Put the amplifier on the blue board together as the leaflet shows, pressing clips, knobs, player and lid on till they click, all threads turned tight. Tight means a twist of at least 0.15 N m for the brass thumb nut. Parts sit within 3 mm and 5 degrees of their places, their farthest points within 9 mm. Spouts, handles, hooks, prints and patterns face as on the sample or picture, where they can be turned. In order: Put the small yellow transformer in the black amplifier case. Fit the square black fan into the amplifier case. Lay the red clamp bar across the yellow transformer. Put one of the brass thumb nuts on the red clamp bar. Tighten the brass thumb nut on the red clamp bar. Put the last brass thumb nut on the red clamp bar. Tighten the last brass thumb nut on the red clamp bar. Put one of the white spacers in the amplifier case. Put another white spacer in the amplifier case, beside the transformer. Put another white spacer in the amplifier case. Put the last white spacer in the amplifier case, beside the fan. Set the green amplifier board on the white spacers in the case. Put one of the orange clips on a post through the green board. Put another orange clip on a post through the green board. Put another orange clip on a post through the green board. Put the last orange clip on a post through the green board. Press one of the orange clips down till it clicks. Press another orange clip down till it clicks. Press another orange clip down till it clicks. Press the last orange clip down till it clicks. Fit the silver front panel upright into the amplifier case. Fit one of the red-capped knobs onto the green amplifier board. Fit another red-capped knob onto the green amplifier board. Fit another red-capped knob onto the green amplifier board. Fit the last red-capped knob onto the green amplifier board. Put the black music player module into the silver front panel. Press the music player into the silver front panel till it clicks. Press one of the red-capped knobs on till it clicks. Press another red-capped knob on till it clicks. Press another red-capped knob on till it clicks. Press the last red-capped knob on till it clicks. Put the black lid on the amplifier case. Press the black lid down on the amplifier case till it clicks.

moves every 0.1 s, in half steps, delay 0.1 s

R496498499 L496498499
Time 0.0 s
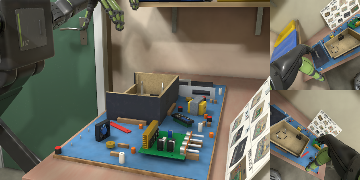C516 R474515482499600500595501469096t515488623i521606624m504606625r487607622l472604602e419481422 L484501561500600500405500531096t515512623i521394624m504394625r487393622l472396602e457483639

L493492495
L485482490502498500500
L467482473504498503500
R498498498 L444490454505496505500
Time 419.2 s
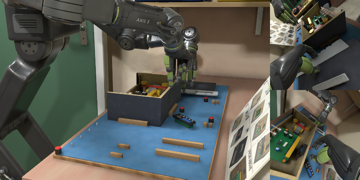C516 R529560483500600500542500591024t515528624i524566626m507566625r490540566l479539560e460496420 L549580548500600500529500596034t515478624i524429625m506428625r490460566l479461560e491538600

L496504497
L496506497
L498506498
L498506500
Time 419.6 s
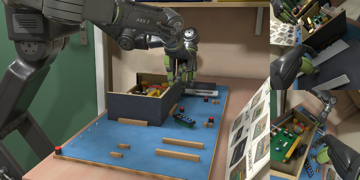C516 R529560483500600500542500591024t515528624i524566626m507566625r490540566l479539560e460496420 L548581547500600500529500596034t515478624i524428625m506428625r490460566l479461560e491538599

L498504502
hold
L498502502
hold
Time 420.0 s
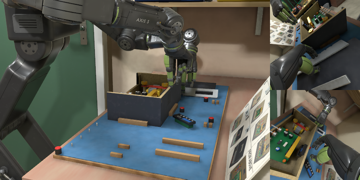C516 R529560483500600500542500591024t515528624i524566626m507566625r490540566l479539560e460496420 L549582547500600500529500596034t515477624i524428625m506428625r490460566l479461560e491538599

hold
Lt500501500
hold
Lt500499500i500502500m500502500
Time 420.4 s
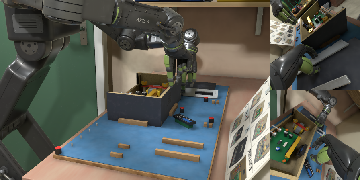C516 R529560483500600500542500591024t515528624i524566626m507566625r490540566l479539560e460496420 L549582547501600500529500596034t515478624i524428625m506428625r490460566l479461560e491538599

L498502500500502500500t500496500l500500499
L498502500500502498500t501492499i499503500m500504499r500500497l501500497
L496502497t501488497i499504499m500505498
L496500497t501489498i500504499m500505499r500500497l501499497
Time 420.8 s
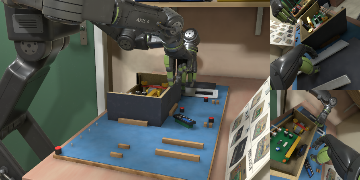C516 R529560483500600500542500591024t515528624i524566626m507566625r490540566l479539560e460496420 L549582547501600500530499595028t516474624i523431625m506431625r490460564l479461558e491538599

Lt500492498i500504499m500505499r500500497l501500497
L496500499r500500497l500500498
Lt500494499r500500497l500500498
Li500501500r500500497l500500498
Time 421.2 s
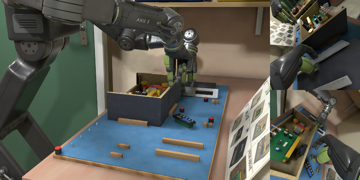C516 R529560483500600500542500591024t515528624i524566626m507566625r490540566l479539560e460496420 L549582546501600500530500595020t516469623i523435624m507433624r490460561l479461555e491538599

Lt500496499m500503499l500499498
Lt500498500i500499501m500502500r500499498l500499498
Lt500501500i500498500m499500500
L496498499t500502500i500497500r499498500l500499500
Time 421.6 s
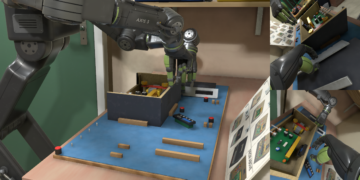C516 R529560483500600500542500591024t515528624i524566626m507566625r490540566l479539560e460496420 L548582546501600500530500595021t516469623i523434625m507433624r490459558l479460552e491538598

L496494497500500500500i500498500r499499502l500500502
L496492497498500500500t500497499i500501500m500501500
L498490500496500501500t500495499i500503500m500503500r500499500l501500500
L498492500496500501500t500494499i500504500r500499498l500499499
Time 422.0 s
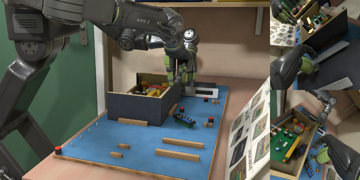C516 R529560483500600500542500591024t515528624i524566626m507566625r490540566l479539560e460496420 L548581546501600499530501595021t515470623i523433625m506433624r490458559l478459554e490538599

L496492497494500501500t500497500i500502500l500499498
L496490497492500503500t500495499i500503499m500503499r500499498
L496490497492500503500t500495499i500503499m500503499
L496490497492500503500m500503499l500500499
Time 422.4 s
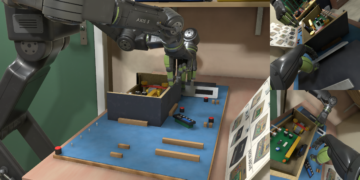C516 R529560483500600500542500591024t515528624i524566626m507566625r490540566l479539560e460496420 L548580545499600494530506595012t516464622i523437624m506437624r490457557l478458552e490538599

L497492495493500503500t500497499i500502500m500502500r500500499
L496494497496500501500m500502500
L498496500t499505503i500500502m501501502r500503510l501503509
hold
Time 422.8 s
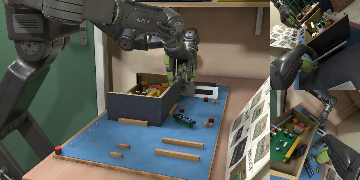C516 R529560483500600500542500591024t515528624i524566626m507566625r490540566l479539560e460496420 L547579544498599490530510595007t516461621i523439624m506439624r490457556l478459551e490539598

Lt500505502i500498501m500498501l501501506
Lt501495499i500503499m500503499r500500501
Lt501500500i500502500m500501500r500500501
Lt500501500
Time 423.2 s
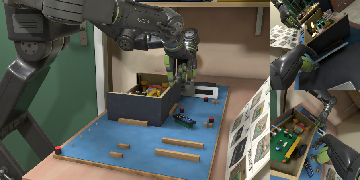C516 R529560483500600500542500591024t515528624i524566626m507566625r490540566l479539560e460496420 L548579544498599490530510595009t515464624i523440625m506441625r490460566l479461559e490539598

hold
hold
hold
Lr500500499
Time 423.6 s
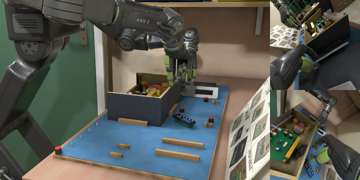C516 R529560483500600500542500591024t515528624i524566626m507566625r490540566l479539560e460496420 L548579544498599490530510595011t515467624i523440626m506440625r490460567l479461559e490539598

hold
hold
L496498497496500501500
L495496493492500501500
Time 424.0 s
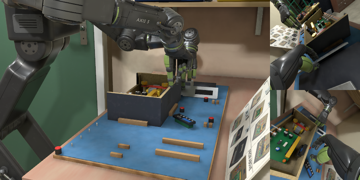C516 R529560483500600500542500591024t515528624i524566626m507566625r490540566l479539560e460496420 L548579544498599489530511595011t515467624i523440626m506440625r490460566l479461559e490539598

L495496493490500503500
L497496495487500504500
L498496498489500505500
L496494497492500503500
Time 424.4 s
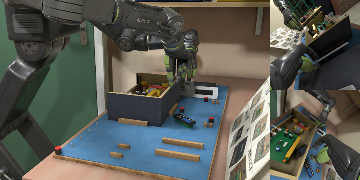C516 R529560483500600500542500591024t515528624i524566626m507566625r490540566l479539560e460496420 L547578542495598481529519594011t515467624i523440626m506440625r490460566l479461559e490539598

L496494497492500501500
L496496499494500501500
hold
hold
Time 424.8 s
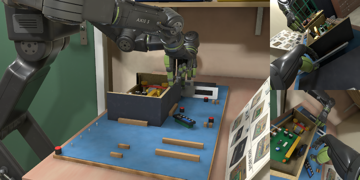C516 R529560483500600500542500591024t515528624i524566626m507566625r490540566l479539560e460496420 L547578541494597477529524593011t515467624i523440626m506440625r490460566l479461559e490539598

hold
hold
hold
hold
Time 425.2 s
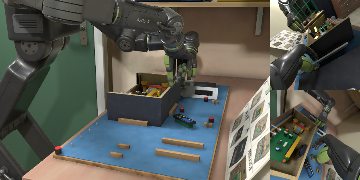C516 R529560483500600500542500591024t515528624i524566626m507566625r490540566l479539560e460496420 L547578541494597477529524593011t515467624i523440626m506440625r490460566l479461559e490539598

hold
hold
L498498500496502501500
L498498500490502503500
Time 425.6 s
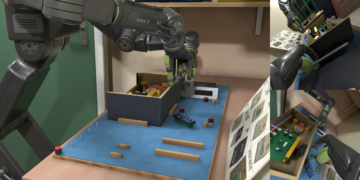C516 R529560483500600500542500591024t515528624i524566626m507566625r490540566l479539560e460496420 L547578541494597476529524592011t515467624i523440626m506440625r490460566l479461559e490539597

L498500500485500504500
L498502500485498504500
L496500499487500504500
L496498501492500503500
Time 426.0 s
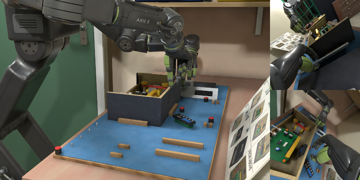C516 R529560483500600500542500591024t515528624i524566626m507566625r490540566l479539560e460496420 L547578541491594467529534590011t515467624i523440626m506440625r490460566l479461559e490539597

L498498502496500501500
hold
hold
Lt500496500i500506500m500505500
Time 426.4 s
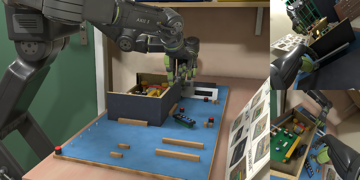C516 R529560483500600500542500591024t515528624i524566626m507566625r490540566l479539560e460496420 L547578540490593464528537588011t515467624i523440626m506440625r490460566l479461559e490539596

hold
Lt500496500i500506499m500505500
Lt499500500i500505499m500505500
Lt500496499i500503499m500502499
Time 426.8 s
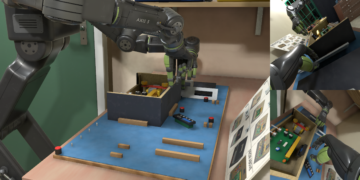C516 R529560483500600500542500591024t515528624i524566626m507566625r490540566l479539560e460496420 L547578540490593464528537588004t515464625i524446626m507445626r490460566l479461559e490539596

Lt501488496i499504498m499503497r500499498l500500498
Lt502481493i498506497m499505496r500500497
Li498507497m499506496r500500497l501500497
Lt502485494i498508497m500507496r500500497
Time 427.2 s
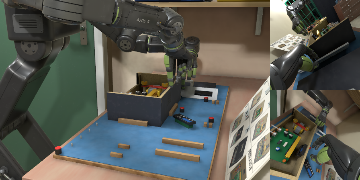C516 R529560483500600500542500591024t515528624i524566626m507566625r490540566l479539560e460496420 L547578540490593464528537588001t515462624i524446625m506445625r490460564l479461557e490539596

Lr500500497l501499498
Lm500507497r500500497l500500498
Lm499507497r500500497l500500498
hold
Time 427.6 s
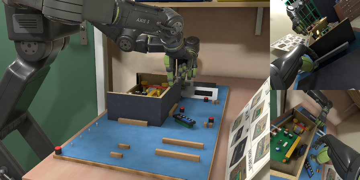C516 R529560483500600500542500591024t515528624i524566626m507566625r490540566l479539560e460496420 L547578540490593464528537588001t515462623i524446625m507446624r490460560l479460554e490539597

Lr500499497l500499498
L498496502
L498490502
L499482504t502486495i498509497r499499499l500499499
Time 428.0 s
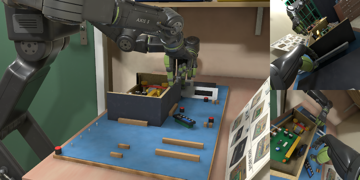C516 R529560483500600500542500591024t515528624i524566626m507566625r490540566l479539560e460496420 L547578541490593464528537588001t515461623i524446625m506446625r490459557l479460552e490539597

L499476506
L499474506
L499472504r500498499
L499476504
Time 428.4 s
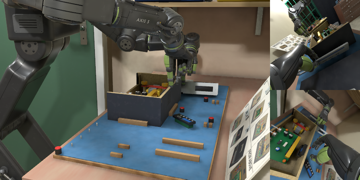C516 R529560483500600500542500591024t515528624i524566626m507566625r490540566l479539560e460496420 L547573541490593464528537588001t515462623i523446626m506446625r490458556l478459551e490539598

L499484504
hold
hold
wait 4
L496498499
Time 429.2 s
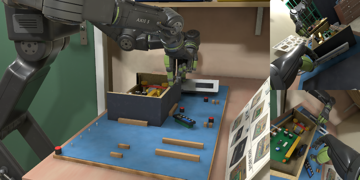C516 R529560483500600500542500591024t515528624i524566626m507566625r490540566l479539560e460496420 L547571542490593464528537588001t515462623i523446626m506446625r490457556l478459551e490538598

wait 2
L498496502
hold
L497486504498500500500
L495474503
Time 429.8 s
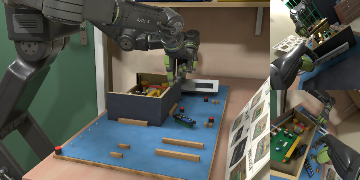C516 R529560483500600500542500591024t515528624i524566626m507566625r490540566l479539560e460496420 L547571542490593464529537588001t515462623i523446626m506446625r490457556l478459551e490539598

L491462509498500502500
L486452516495500503500
L476446527491498507500
L464444537486496510500
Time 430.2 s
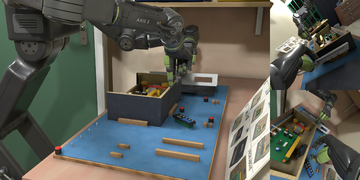C516 R529560483500600500542500591024t515528624i524566626m507566625r490540566l479539560e460496420 L545562544489592462528540587001t515462623i523446626m506446625r490457556l478459551e489540602

L456452542484490510500
L452458538483486508500
L454468524485482506500e449534535
L460476511488478502500
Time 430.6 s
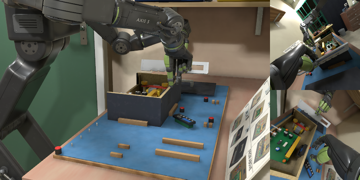C516 R529560483500600500542500591024t515528624i524566626m507566625r490540566l479539560e460496420 L535552551487586450518551584001t515462623i523447626m506446625r490457556l478459551e478547610

L464484495492472499500
L468490483494468497500
L474494472497468495500
L477498464499466492500
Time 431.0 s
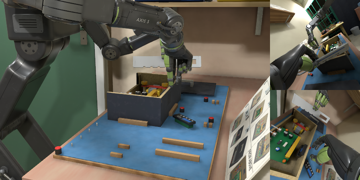C516 R529560483500600500542500591024t515528624i524566626m507566625r490540566l479539560e460496420 L529550549500583444500556583001t515462623i523447626m506446625r490457556l478459551e465555612

L482500457501466492500
L484502453501466492500
L487504448503466492500
L490504442505466495500
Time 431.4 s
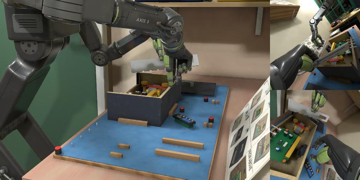C516 R529560483500600500542500591024t515528624i524566626m507566625r490540566l479539560e460496420 L526551540518583447482555581001t515462623i523447626m506446625r490457556l478459551e454561607

L493502438505466497500e473514464
L495500437506466499500e486508472
L495498439510466501500e502504470
L494496441511468506500e514502462
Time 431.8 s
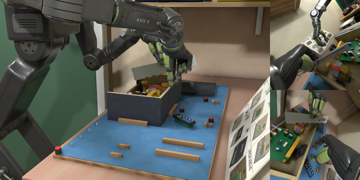C516 R529560482500600500542500591024t515528624i524566626m507566625r490540566l479539560e460496420 L526551526531585458463552577001t515462623i523447626m506446625r490457556l478459551e450563600

L491492450510472512500e523498455
L487488460510476518500e529494454
L480484469511478522500e536488457
L471484476512478526500e540484459
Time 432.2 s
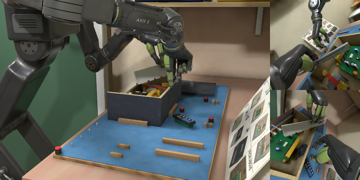C516 R529560482500600500542500591024t515528624i524566626m507566625r490540566l479539560e460496420 L524550516529591471443541571001t515462623i523447626m506446625r490457556l478459551e456562591

L461484478512478526500e538484461
L452486479513478522500e534484462
L446488480512476518500i498510496e533484468
L440492479512478514500e532482474
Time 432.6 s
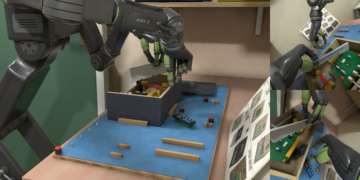C516 R529560482500600500542500591024t515528624i524566626m507566625r490540566l479539560e460496420 L515548511517597484426523563001t515462623i524447626m506446625r490457556l478459551e464559583

L444496484509482507500e527484484
L451498491505488505500e520488491
L462498497504494503500e515492496
L472498500502498502500e512494500
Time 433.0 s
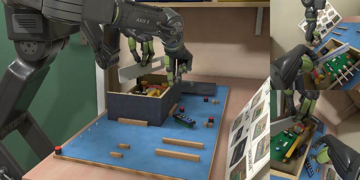C516 R529560482500600500542500591024t515528624i524566626m507566625r490540566l479539560e460496420 L503548508513599491417515554001t515462623i524447625m506446625r490457556l478459551e468556581

hold
hold
hold
L498498502
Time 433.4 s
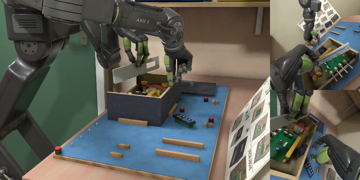C516 R529560482500600500542500591024t515528624i524566626m507566625r490540566l479539560e461496420 L501548508512599492417515554001t515462623i524447625m506446625r490457556l478459551e469556581

hold
R498492502e506488503 L498492502
R498482502e504478503 L498480502e502482500
R497470504e502472502 L499470504e502470500
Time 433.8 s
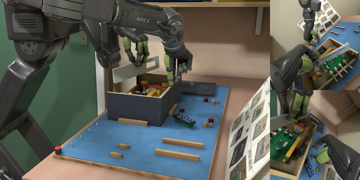C516 R529558482500600500542500591024t515528624i524566626m507566625r490540566l479539560e461493420 L501546508512599492417514554001t515462623i524447625m506446625r490457556l478459551e469554581

R497468504e502472502 L499470504e500470502
R498478502e502482502 L498480502e498480500
L498490502
R498498502
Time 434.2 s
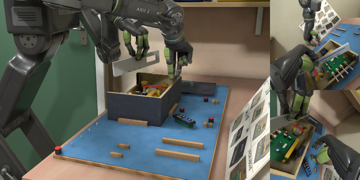C516 R529554482500600500542500591024t515528624i524566626m507566625r490540566l479539560e461489420 L501542508512599492417515554001t515462623i524447625m506446625r490457556l478459551e469550581

hold
hold
hold
L493500503500496500500
L489504505502492500500
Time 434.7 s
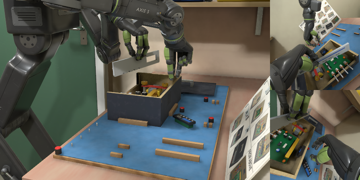C516 R529554482500600500542500591024t515528624i524566626m507566625r490540566l479539560e461489420 L501542508512599492417514553001t515462623i524447625m506446625r490457556l478459551e468550581

L481510507502488502500
L475516509501484504500
L472518510501482506500
L470518510503480507500
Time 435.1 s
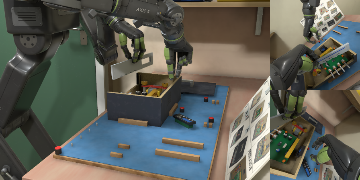C516 R529554482500600500542500591024t515528624i524566626m507566625r490540566l479539560e461489420 L496546510510599494411511544001t515462623i524447625m506446625r490457556l478459551e464552579

L472518510503480505500e491502495
L475520509503482505500e494502499
L483520508501486504500
L487518506502492502500
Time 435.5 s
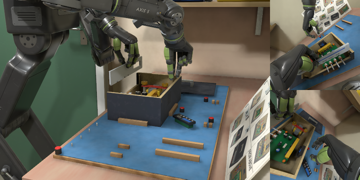C516 R529554482500600500542500591024t515528624i524566626m507566625r490540566l479539560e461489420 L491550511507600497405507532001t515462623i524447625m506446625r490457556l478459551e461553579

L492514503
L498508502
L500504502
Lt503487495i497510495
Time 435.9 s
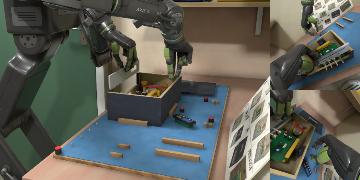C516 R529554482500600500542500591024t515528624i524566626m507566625r490540566l479539560e461489420 L490553511507600498405507531001t515462623i524447625m506446625r490457556l478459551e460554580

hold
hold
hold
L498498502498498502500
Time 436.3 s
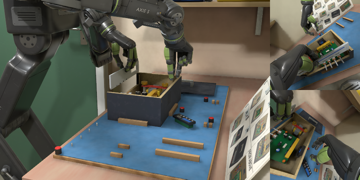C516 R529554482500600500542500591024t515528624i524566626m507566625r490540566l479539560e461489420 L490553511507600498405507531001t515462623i523447625m506446625r490457556l478459551e460554580

L498502502
L498506502
L498506502
L498506502
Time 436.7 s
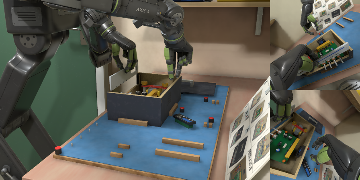C516 R529554482500600500542500591024t515528624i524566626m507566625r490540566l479539560e461489420 L490554511506600497405506530001t515462623i523447625m506446625r490457556l478459551e459555581

hold
hold
hold
L500498502
L500496502500502502500
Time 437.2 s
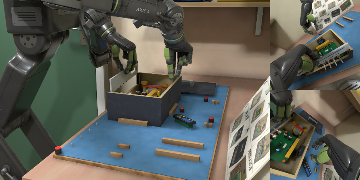C516 R529554482500600500542500591024t515528624i524566626m507566625r490540566l479539560e461489420 L490555511506600497405506530001t515462623i523447625m506446625r490457556l478459551e459555581

L502494502498502502500
L502494500498502502500
L502496500498504502500
L502496500
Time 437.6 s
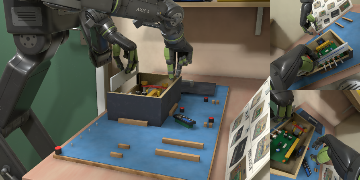C516 R529554482500600500542500591024t515528624i524566626m507566625r490540566l479539560e461489420 L491554511504600496405505532001t515462623i523447625m506446625r490457556l478459551e459554581

L502498502
L500502502
Lt502486496
L498502502
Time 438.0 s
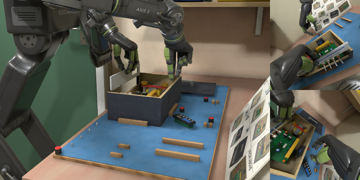C516 R529554482500600500542500591024t515528624i524566626m507566625r490540566l479539560e461489420 L491555511504600496405505532001t515462623i523447625m506446625r490457556l478459551e459555581

hold
hold
hold
hold
L499496504
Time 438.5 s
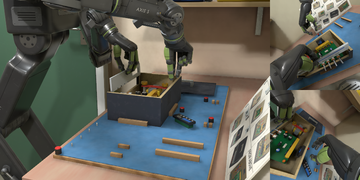C516 R529554482500600500542500591024t515528624i524566626m507566625r490540566l479539560e461489420 L491555511504600496405505532001t515462624i523447625m506446625r490457556l478459551e459555582

L499496504500500502500
hold
L497498504
L495498503502500500500t502486495i499509497
